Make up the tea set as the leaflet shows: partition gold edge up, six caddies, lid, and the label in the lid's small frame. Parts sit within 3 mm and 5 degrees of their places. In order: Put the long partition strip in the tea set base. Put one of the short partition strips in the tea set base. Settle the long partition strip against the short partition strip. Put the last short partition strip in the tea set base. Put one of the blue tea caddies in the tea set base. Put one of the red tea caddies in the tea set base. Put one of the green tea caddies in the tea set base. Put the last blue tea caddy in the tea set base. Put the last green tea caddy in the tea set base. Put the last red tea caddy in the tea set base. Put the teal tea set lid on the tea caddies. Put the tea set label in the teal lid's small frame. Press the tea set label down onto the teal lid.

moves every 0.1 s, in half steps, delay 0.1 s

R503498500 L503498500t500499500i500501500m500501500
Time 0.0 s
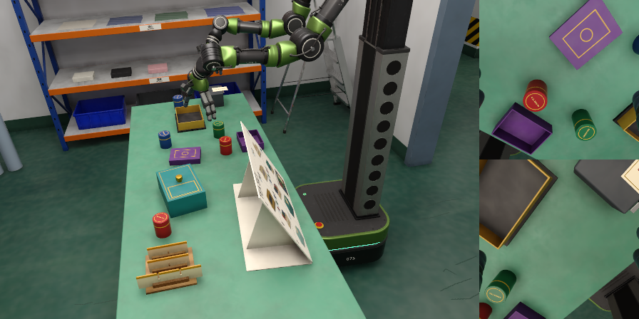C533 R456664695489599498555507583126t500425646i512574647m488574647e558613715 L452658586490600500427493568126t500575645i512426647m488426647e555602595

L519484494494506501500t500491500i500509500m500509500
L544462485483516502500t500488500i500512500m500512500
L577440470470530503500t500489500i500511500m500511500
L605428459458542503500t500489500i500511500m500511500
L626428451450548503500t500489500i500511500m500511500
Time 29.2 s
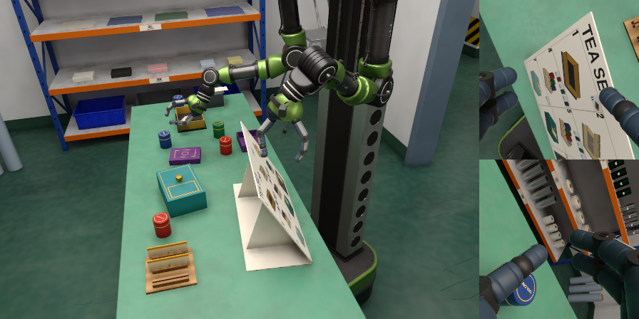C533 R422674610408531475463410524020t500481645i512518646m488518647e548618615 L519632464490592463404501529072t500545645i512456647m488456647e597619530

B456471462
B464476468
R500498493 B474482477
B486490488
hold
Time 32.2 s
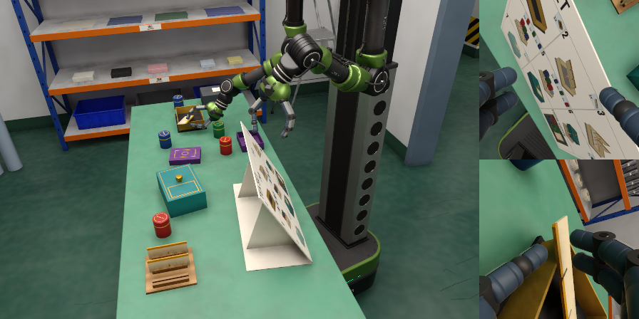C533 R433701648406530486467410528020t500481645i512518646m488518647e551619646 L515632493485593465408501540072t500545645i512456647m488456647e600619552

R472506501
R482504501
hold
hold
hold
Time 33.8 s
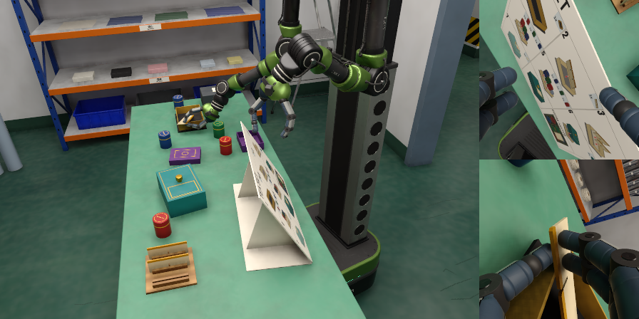C533 R429702648406531486467410528001t500490645i512508647m488509647e545620647 L515632493485593465408501540072t500545645i512456647m488456647e600619552

Rt500519490i500487493m500484492
R502498501t500518491i500487494
R502486501
R502472501
R503456500m500484493
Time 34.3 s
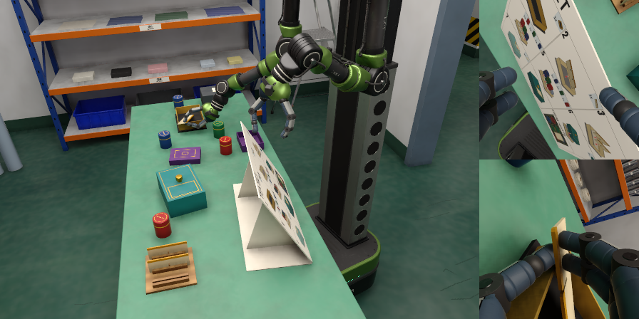C533 R429701648406531486467410528000t500493644i512507646m488508647e545620647 L515632493485593465408501540072t500545645i512456647m488456647e600619552

R503444500
R500426500t500515492i500486493
R500416500
R500414500
R502422501
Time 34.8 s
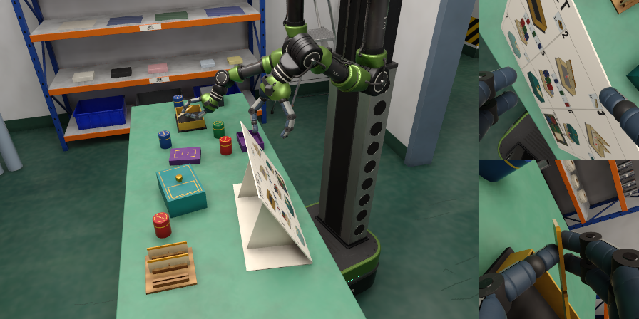C533 R429688648406531486466410528000t500493644i512508646m488508647e552619646 L515632493485593465408501540072t500545645i512456647m488456647e600619552

R502446501
hold
hold
hold
hold
R497488510491518486500
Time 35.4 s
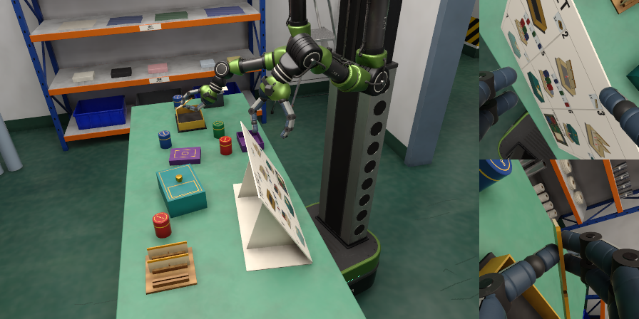C533 R429680648406531486466410528000t500493644i512508646m488508647e555619645 L515632493485593465408501540072t500545645i512456647m488456647e600619552

R493480520483536470500
R488474526477552458500t500514493i500485492m500484492
R486478529477558453500
R486482532477560453500
R485488534478564456500
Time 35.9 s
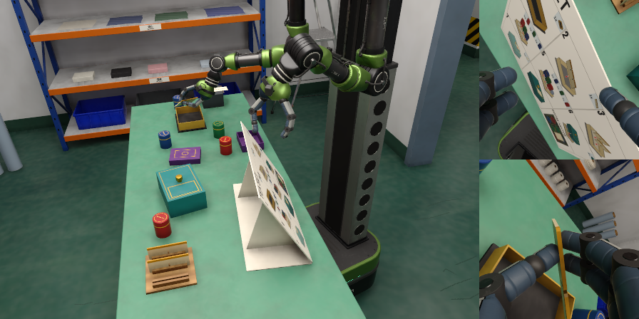C533 R427677652412548503459422546000t500493644i512507646m488508647e552619646 L515632493485593465408501540072t500545645i512456647m488456647e600619552

R487494535478566459500
R485500534479568462500
R485504536481570466500
R485508536482572467500
R487512538483572470500
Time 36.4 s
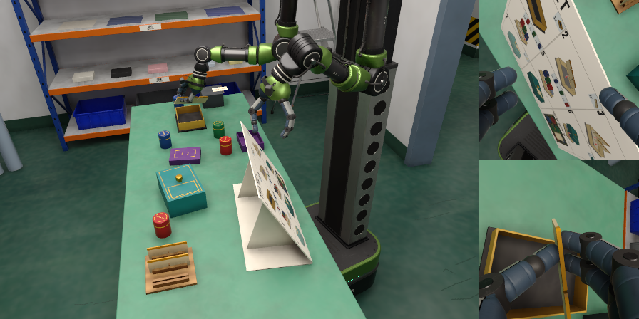C533 R424677660438573529468443575000t500493644i512507646m488508647e539619648 L515632493485593465408501540072t500545645i512456647m488456647e600619552

R489514539483574472500
R489516542482574477500
R491516543483576480500
R492516544483576482500
R495514544484578485500
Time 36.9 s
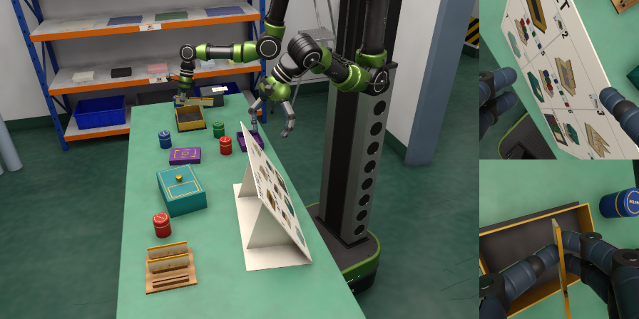C533 R422681668473586543502456590000t500493644i512507646m488508647e524617650 L515632493485593465408501540072t500545645i512456647m488456647e600619552

R498512546483578490500
R500512547482578494500t500513494i500484492m500483491
R500514547481576499500
R500514547480576503500
R499518544480576510500
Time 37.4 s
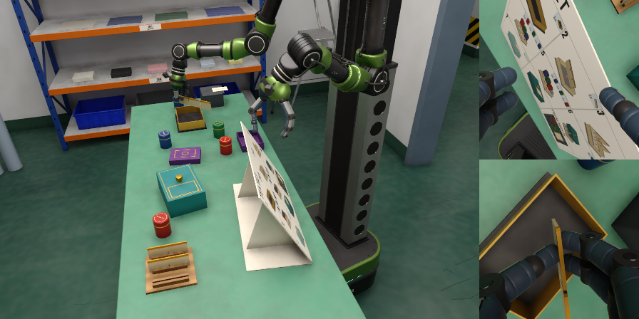C533 R422684678502593538548466581000t500493644i512507646m488507647e513614654 L515632493485593465408501540072t500545645i512456647m488456647e600619552

R499520544480576517500
R502526541477574521500
R501526538476568522500
R501518526482548517500
hold
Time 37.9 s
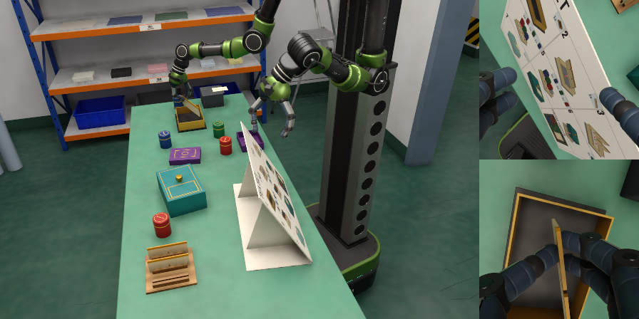C533 R422689686508598519586483548000t500493644i512507646m488507647e513613658 L515632493485593465408501540072t500545645i512456647m488456647e600619552

R502502504
hold
hold
hold
hold
hold
